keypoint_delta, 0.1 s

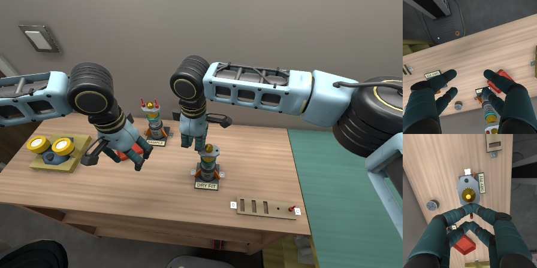R -16 444 311, 2 100 1, -24 1 -97, 0, tips 19 -1 127, 19 8 131, -19 4 130, -19 -6 130. L -183 423 251, 0 100 0, -93 0 38, 46, tips 19 31 131, 19 -31 131, -19 -31 131, -19 31 131. Base. Camera 1479, 0 79 61, 100 0 0

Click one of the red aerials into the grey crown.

R499513499498501500498501500t500519489i500465474m500467474r500532476 L499500501504500498496500501i500500500m500500500r500500500 B500500500
